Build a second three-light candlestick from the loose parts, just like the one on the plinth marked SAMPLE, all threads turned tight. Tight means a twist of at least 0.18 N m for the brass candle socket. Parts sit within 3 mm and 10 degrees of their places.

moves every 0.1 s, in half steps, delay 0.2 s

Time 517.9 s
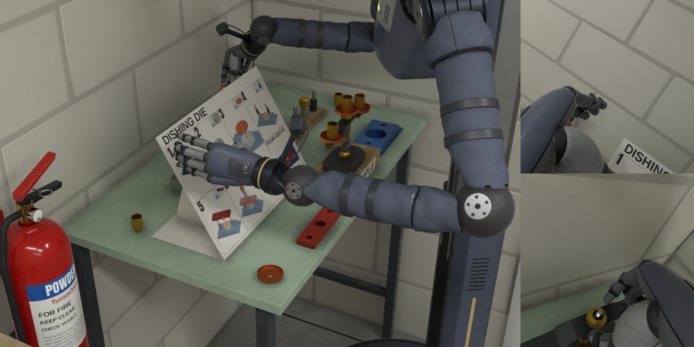C531 R472710726468594491473500596022t515521624i515573625m507544573r490540564l478539558e575672707 L471673568458518589588532535096t515512623i521394624m504394625r487393622l472396602e583665499

R545510552500524498500
R541522550500524498500t500495500i500505500r500500501
R537530549500524498500
R535538545502524498500t500495500i500505500
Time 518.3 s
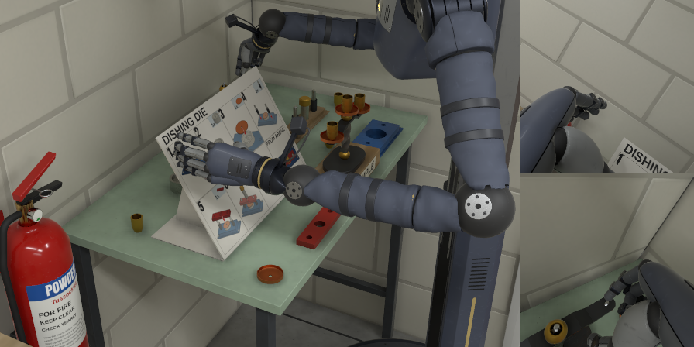C531 R481710736467594496489501599029t515516624i515577625m507544574r490540566l479539559e580671707 L471672568458518589588532535096t515512623i521394624m504394625r487393622l472396602e583665499

R534544543502522498500e507504489
R532548541500520500500t500495500i500505500e503504492
R530550541500520500500e499506490
R528552537502518498500t500495500i500505500e495508488
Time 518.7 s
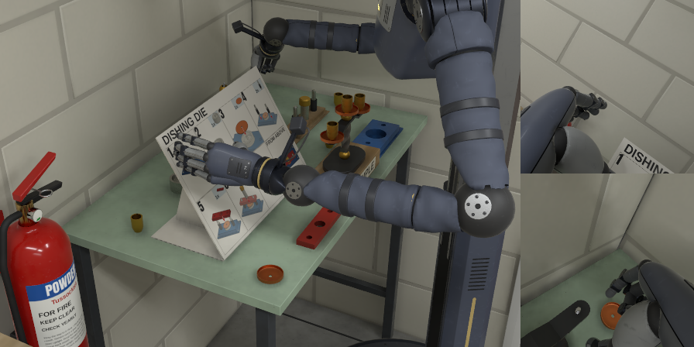C531 R489719746468595501505500600037t515511624i515583625m507544574r490540566l479539559e582673705 L471672568458518589588532535096t515512623i521394624m504394625r487393622l472396602e583665499

R524552536502516498500e493506491
R524550534500514500500t500495500i500504500
R521546532500512500500
R514534523500510500500t500498500
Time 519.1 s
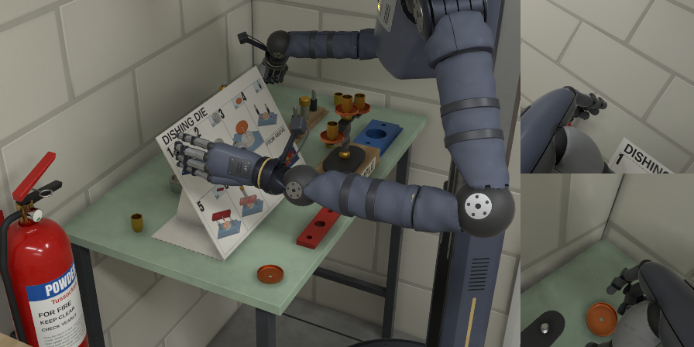C531 R494730754469595505518500598045t515506624i515588625m507544574r490540566l479539559e582674703 L471672568458518589588532535096t515512623i521394624m504394625r487393622l472396602e583665499

R507514509
R502502502
hold
hold
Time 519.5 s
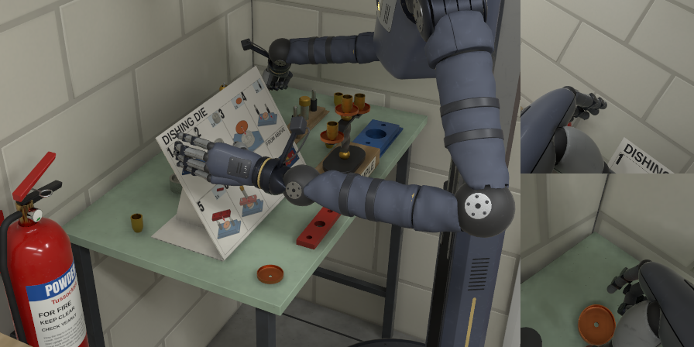C531 R497736758470595507523501597048t515503624i515590625m507544574r490540566l479539559e580675702 L471673568458518589588532535096t515512623i521394624m504394625r487393622l472396602e583665499

R500520500
R500542500
R500544500
R500530500
R500514500
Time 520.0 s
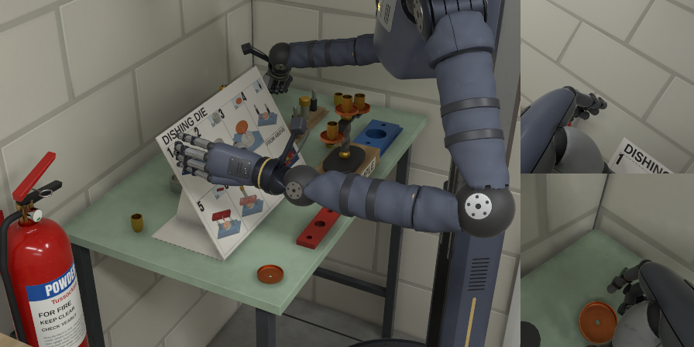C531 R497741758470595507523501597048t515503624i515590625m507544574r490540566l479539559e579675700 L471672568458518589588532535096t515512623i521394624m504394625r487393622l472396602e583665499

R502504498
hold
Rt500505500i500496500
Rt500512500i500489500
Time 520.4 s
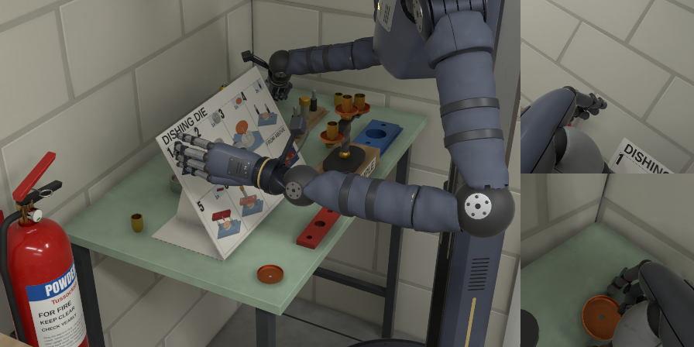C531 R497744758470595507523500597048t515503624i515590625m507544574r490540566l479539559e578676700 L471673568458518589588532535096t515512623i521394624m504394625r487393622l472396602e583665499

Rt500512500i500488500
Rt500504500i500497500
Rt501509499i501492499m500500498r500500498l500500498
Rt501514498i501487498m500500497r500500497
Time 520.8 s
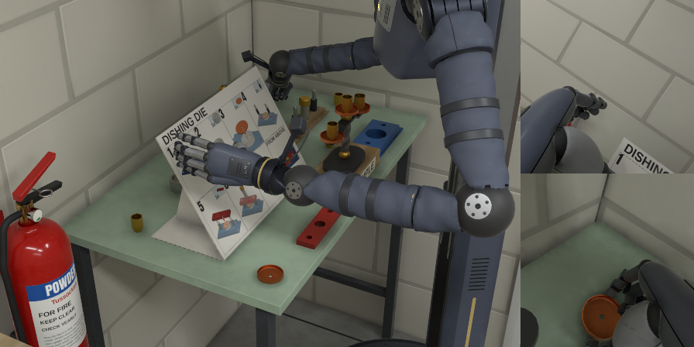C531 R497744758470595507523500597035t515512624i515581626m507544574r490540566l479539559e578676699 L471673568458518589588532535096t515512623i521394624m504394625r487393622l472396602e583665499

Rm500500497l501500497
Rt500515498i501485498m500500497r500500497
Rm500500497r500500497l501500498
Rm500500497r500500497l500500498
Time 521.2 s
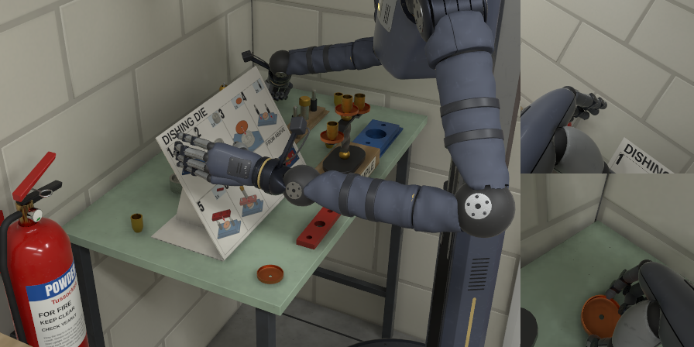C531 R497744758470595507523500597032t516515624i515580625m507544571r490540563l479539557e578676699 L471673568458518589588532535096t515512623i521394624m504394625r487393622l472396602e583665499

Rm500500497r500500497l500500498
R500496500
R500476498m500500497r500501497l500501498e511494509
R501450492500498500500e523490512
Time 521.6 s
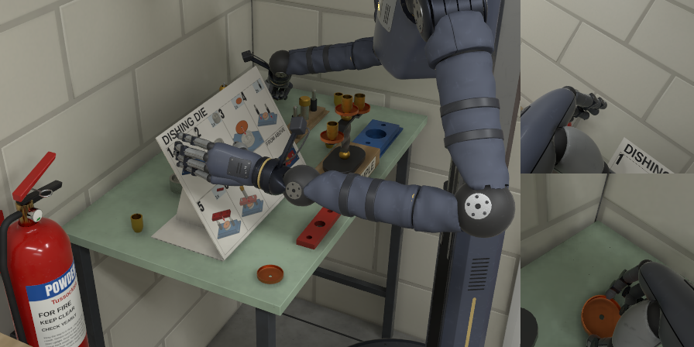C531 R497744758470595507523500597032t515515624i515579625m507544567r491540560l479540554e578676699 L471673568458518589588532535096t515512623i521394624m504394625r487393622l472396602e583665499

R505430471500494500500e539490506
R509420449500488500500m500501498r499501498l500501498e548490499
R507420433500482500500e548488497
R501424428500478500500e540486500
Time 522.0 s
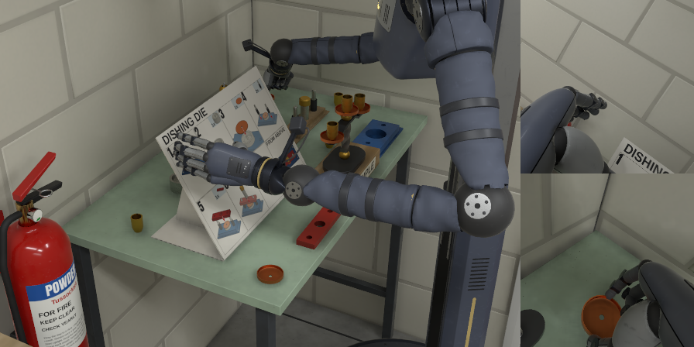C531 R498733753469595506520500598032t515515624i515579625m507544564r491541558l479541553e582675701 L471673568458518589588532535096t515512623i521394624m504394625r487393622l472396602e583665499

R485428427500474500500r500502499e525488510
R465432431500470500500e506488518
R444438439500466500500e479492526
R427446449500466500500e457494530
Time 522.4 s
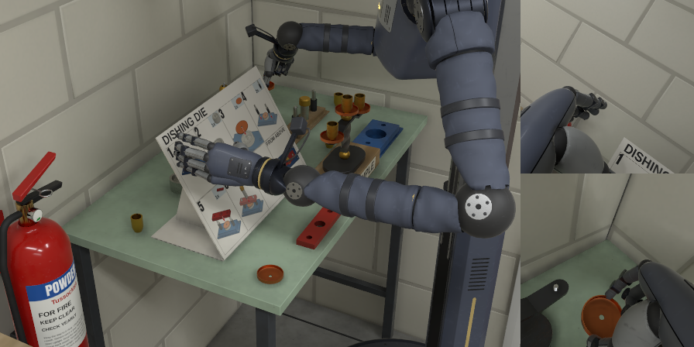C531 R496717738469595501503500600032t515515624i515579625m507545563r490542556l478541551e591672701 L471673568458518589588532535096t515512623i521394624m504394625r487393622l472396602e583665499

R416454460500470500500e437498532
R410460469500474500500
R421468476498480500500
R440476482498486500500
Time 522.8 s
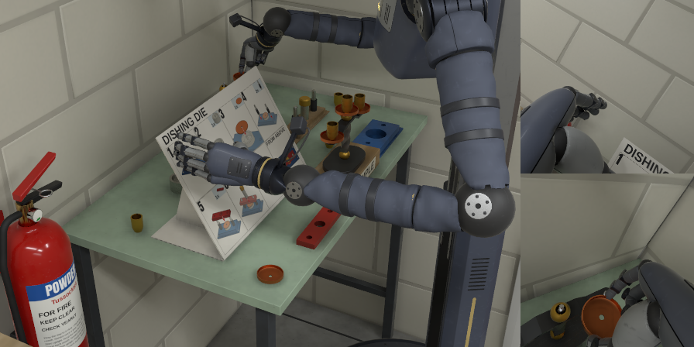C531 R480706728469595495480499598032t515515624i515579625m507545563r490543556l478541551e583671707 L471673568458518589588532535096t515512623i521394624m504394625r487393622l472396602e583665499

R469488491
hold
hold
hold
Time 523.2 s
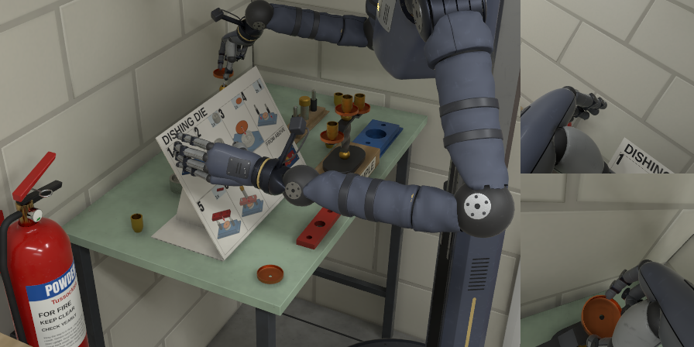C531 R470702724471595491472500596032t515515624i515579625m507545563r490543556l478541551e571671710 L471673568458518589588532535096t515512623i521394624m504394625r487393622l472396602e583665499

hold
R498502500
R500506500
R500510500
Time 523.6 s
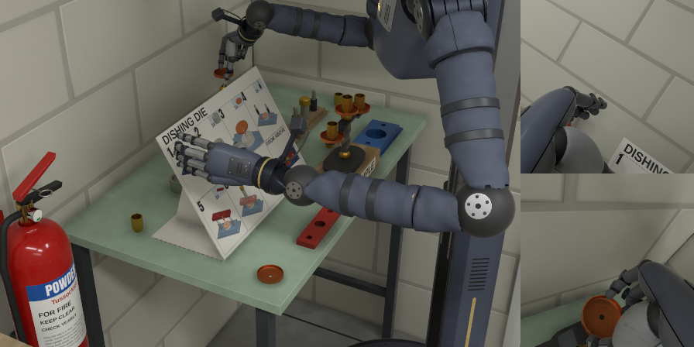C531 R470702724470595491472500596032t515515624i515579625m507545563r490543556l478541551e571671710 L471673568458518589588532535096t515512623i521394624m504394625r487393622l472396602e583665499

R502512500
R500510500
R500510500
R500510500
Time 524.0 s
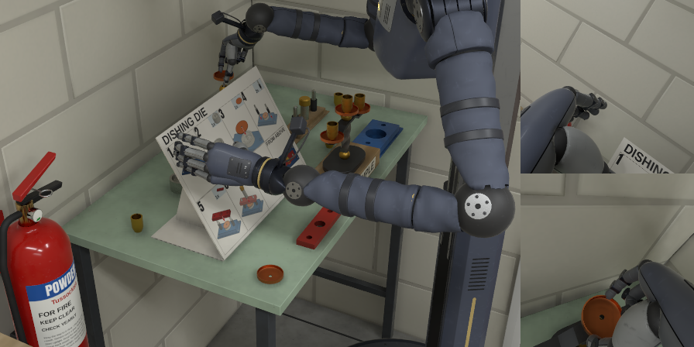C531 R470704724470595491472500596032t515515624i515579625m507545563r490543556l478541551e571672709 L471672568458518589588532535096t515512623i521394624m504394625r487393622l472396602e583665499

R502512500
R502512500
R500512500
R500510500
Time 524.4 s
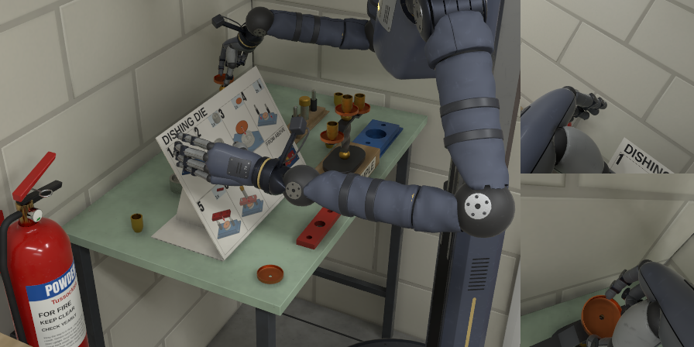C531 R470706724470595491472500596032t515515624i515579625m507545563r490543556l478541551e572672708 L471673568458518589588532535096t515512623i521394624m504394625r487393622l472396602e583665499

R500510500
R500512500
hold
R500502498
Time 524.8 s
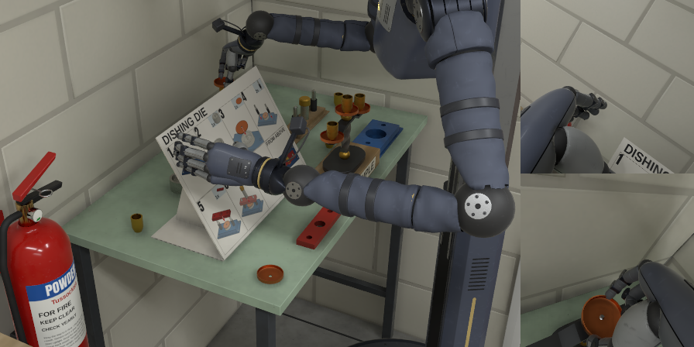C531 R470709724470595491472500596032t515515624i515579625m507545563r490543556l478541551e572672707 L471673568458518589588532535096t515512623i521394624m504394625r487393622l472396602e583665499

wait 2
Rt501513499i501487499
Rt500506500i500494500
Rt500499500i500501500
Rt500498500i500502500
Rt500500499i501500500
Rt500499500i500501500
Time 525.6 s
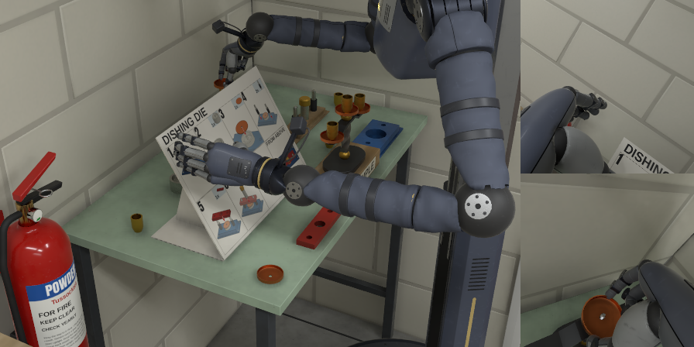C531 R470709724470595491472500596034t515514624i515581625m507545563r490543556l478541551e572673707 L471673568458518589588532535096t515512623i521394624m504394625r487393622l472396602e583665499

Rt500497500i500502500
Ri500503500
Ri500501500m500499502r500499502l500499501
Rm500499506r500498504l500499503
Rt500498500i500501500m500498507l500499503
Rt500497500i500502500m500499507r500499506l501499505
Rm500500505l500500504
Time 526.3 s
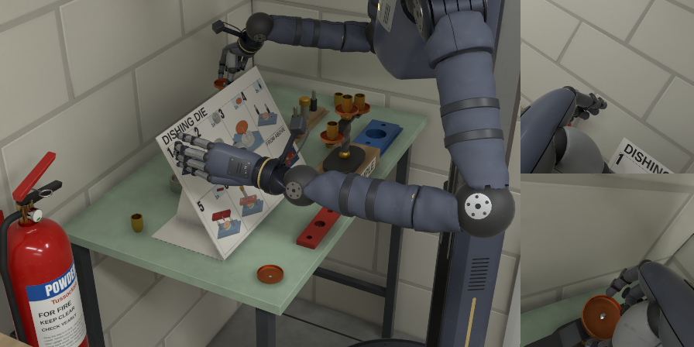C531 R470710724470595491472500596038t515510624i515584625m507544567r490541558l478540553e572673707 L471673568458518589588532535096t515512623i521394624m504394625r487393622l472396602e583665499

Rm500501504r500500504l500500503
Rt500499500i500501500l500500502
R502494502t500499500i500502500r500500502e503494510
R504486502
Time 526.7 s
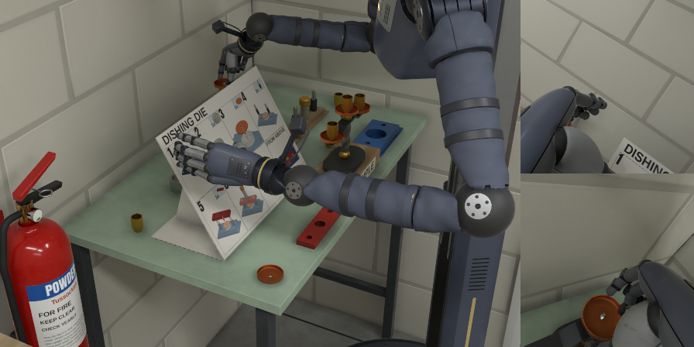C531 R470710724470595491472500596042t515507624i515586625m507543574r490541564l478540557e572673707 L471673568458518589588532535096t515512623i521394624m504394625r487393622l472396602e583665499

R513472505i500501500l500500501
R519458508r500499501
R525454512
R529458513500498500500l501499501
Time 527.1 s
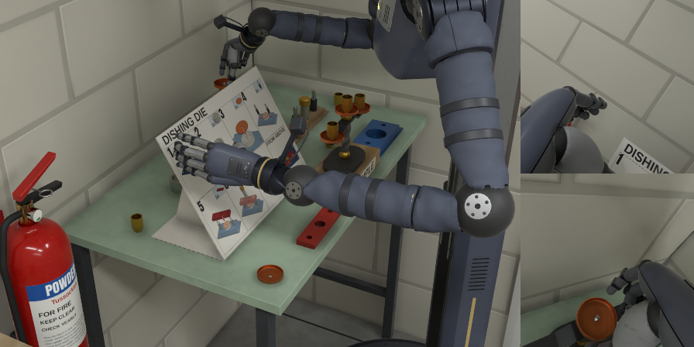C531 R472705725470595491472500596044t515507624i515587625m507544574r490541565l478540559e573671709 L471673568458518589588532535096t515512623i521394624m504394625r487393622l472396602e583665499

R521472510
hold
hold
hold
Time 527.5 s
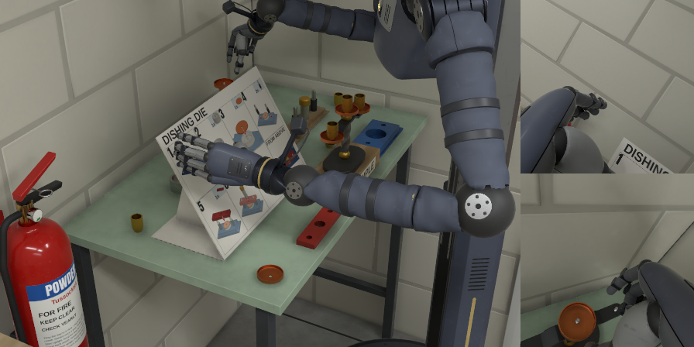C531 R476698727470595491471500596044t515507624i515587625m507544574r490540566l479539560e578669712 L471672568458518589588532535096t515512623i521394624m504394625r487393622l472396602e583665499

R500500500
Rt500499500i501502500m500500501
Rt500494501i503507501m499502516
Rt500488500i506513500m498518538
Rt500485499i506514499m499549547
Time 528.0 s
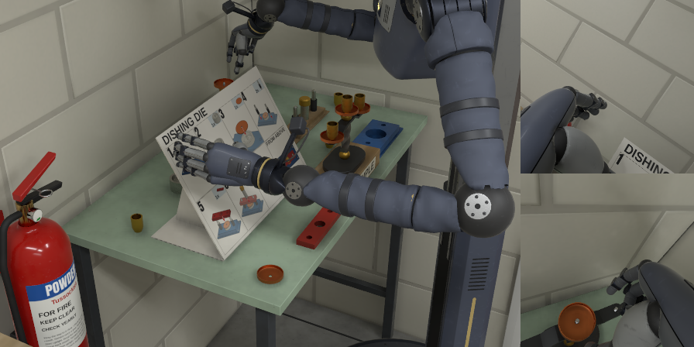C531 R476698727470595491471500596044t515506624i515588625m507544574r490540566l479539560e578669712 L471673568458518589588532535096t515512623i521394624m504394625r487393622l472396602e583665499

Rt500487498i505509499m501558533
Ri503506499m502540512
Rm501521500
hold
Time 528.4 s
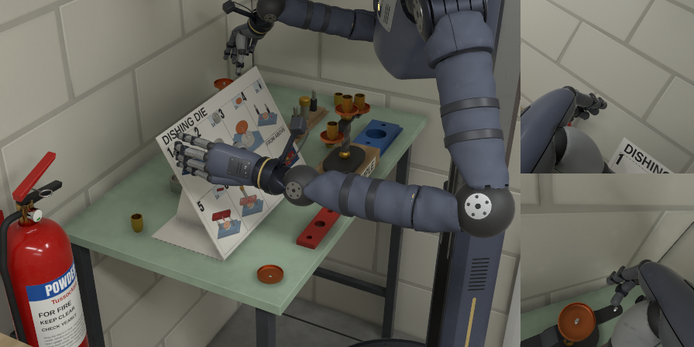C531 R476698727470595491471500596089t515491624i522604625m505586625r490540566l479539560e578669712 L471673568458518589588532535096t515512623i521394624m504394625r487393622l472396602e583665499

hold
R523506510500502498500t500506501i500497500m500497500
R546514519501506494500t500508502i500498500m500497500e541488504
R563516526501506492500t500512503i500497501m500495501r500501498l500501498
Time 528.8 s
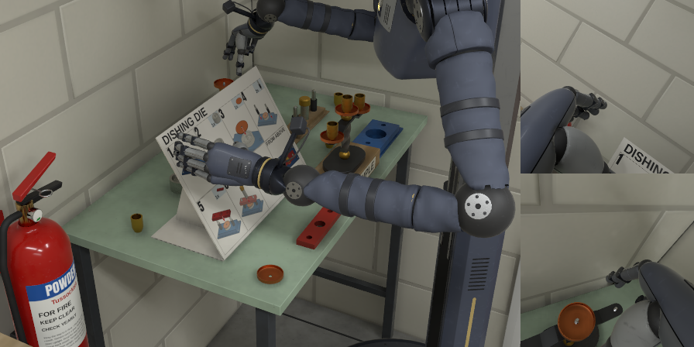C531 R476698727470595491471500596096t515487623i523604625m506606625r490540566l479539560e578669712 L471673568458518589588532535096t515512623i521394624m504394625r487393622l472396602e583665499

R567516531501506492500t500506500i501500499m500494500r500501500l500501500
R569520531501508492500
R567518531501508492500t500500499i500496499m500495500r500500501l500499501
R567518531501508490500t500502499m500495500e550482499
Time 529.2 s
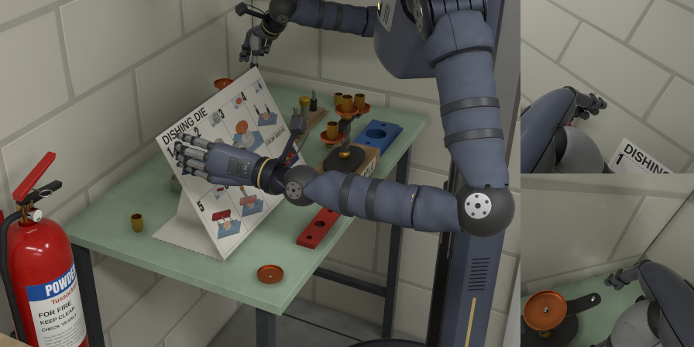C531 R489701733474596493475501597086t515498625i523599626m506601625r490540565l479540559e588666712 L471672568458518589588532535096t515512623i521394624m504394625r487393622l472396602e583665499

R568518533501508490500t500505500i500496500m500495500e546480499
R566520536503508490500i500496500m500495500e544480496
R566522536503508490500t500505500i500496500m500495500e541480492
R568522533501508490500i500496500m500495500e539482490
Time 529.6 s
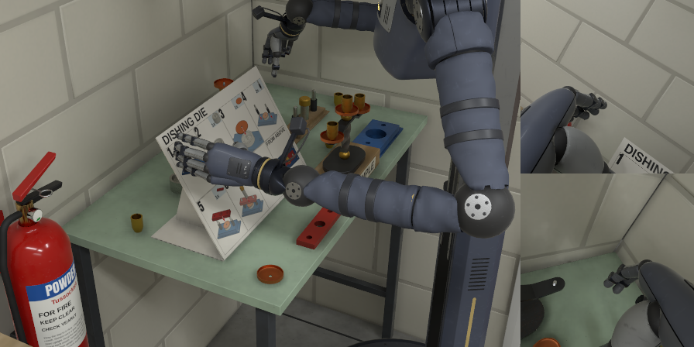C531 R504705740481598495481501598078t515501624i523595626m506594625r490540566l479539560e599662711 L471673568458518589588532535096t515512623i521394624m504394625r487393622l472396602e583665499

R568522533501508490500t500505500i500496500m500495500e537484490
R566526532503508492500i500496500m500496500e535484488
R566528532503508492500t500505500i500496500m500495500
R565530530501506492500i500496500m500496500
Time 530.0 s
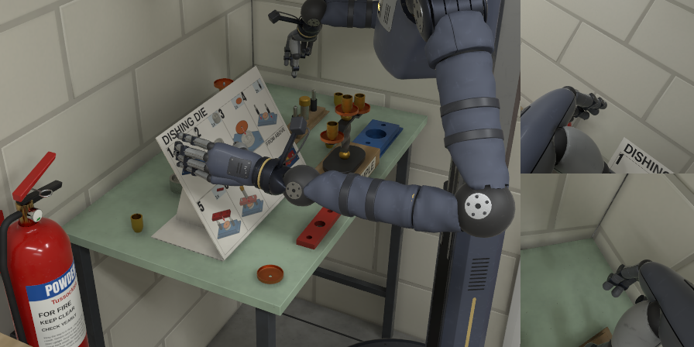C531 R518710747488599497487501599067t515506624i523590626m506588625r490540566l479539560e608658709 L471673568458518589588532535096t515512623i521394624m504394625r487393622l472396602e583665499

R563534530501506492500t500505500i500495500m500495500
R563536530501506492500i500496500
R561538530501506494500t500504500i500495500m500495500e521486492
R559540528501504494500t500504500i500495500
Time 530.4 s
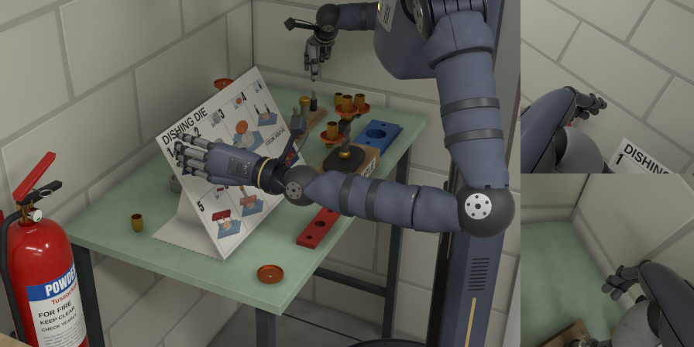C531 R533717754494600499492501600057t515511624i523584625m506583625r490540566l479539560e614655706 L471672568458518589588532535096t515512623i521394624m504394625r487393622l472396602e583665499

R557542526501504494500t500504500i500495500m500495500
R551540525502504496500t500499500i500499500m501500500
R542534522502504496500t500504500i500498500m500497500r500500499l500501499
R525520512t500502500i500498500m500499500r499500500l500501500
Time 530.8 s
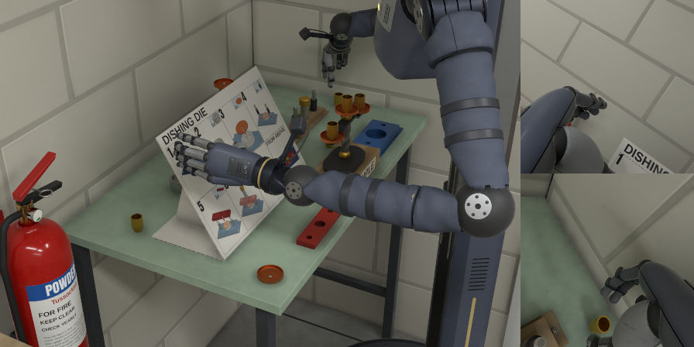C531 R546725760498600499496500600047t515516624i523578626m506577625r490540566l479539560e619653704 L471673568458518589588532535096t515512623i521394624m504394625r487393622l472396602e583665499

R508506503t500504500i500497500m500498500
Rt500499500i500499500
Rt499500500
R500502500r501500500l501499500
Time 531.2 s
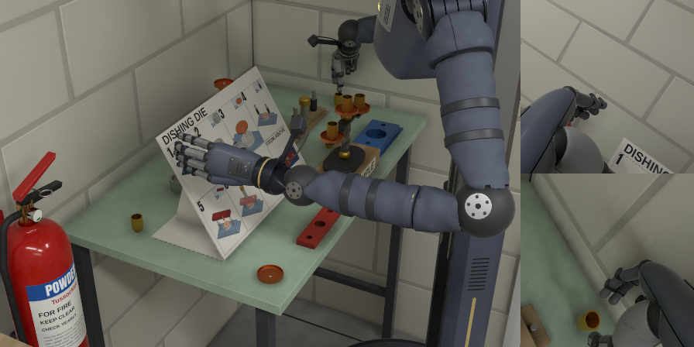C531 R552730763500600500497500600041t515519624i523576626m506575625r490540566l478540560e619653702 L471672568458518589588532535096t515512623i521394624m504394625r487393622l472396602e583665499

R500516500
R500530500
R498536498t501500500e488512499
R498532498
R500526500
